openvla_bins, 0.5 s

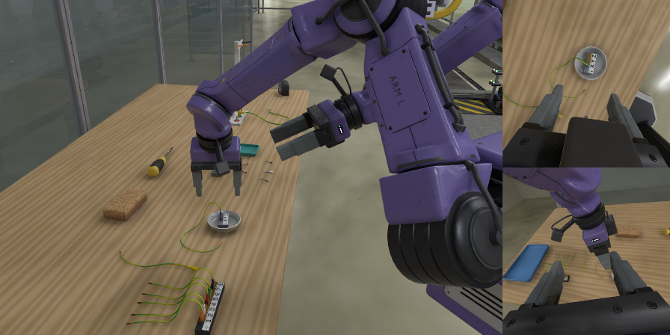R 57 -47 791, -91 40 9, -11 -45 88, 70. L -70 44 881, 0 75 66, 100 -1 2, 70. Camera 563, 0 -90 -44

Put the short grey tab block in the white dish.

done
